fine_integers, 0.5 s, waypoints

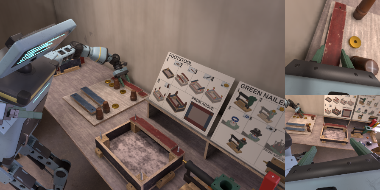R 293 -303 464, 59 59 -56, 80 -53 28, 110. L 463 642 33, 47 -43 -77, -68 -74 0, 50. Base. Camera 713 -876 923, -7 84 -54, 100 8 -1
29275,-30326,46415,-21986,-13999,-13522,11000,46344,64155,3337,25561,-10001,9268,4983,0,0,0

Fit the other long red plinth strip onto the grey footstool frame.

29275,-30325,46415,-21988,-14000,-13521,11000,45983,63174,11067,25544,-9941,9255,4084,-3,5,0
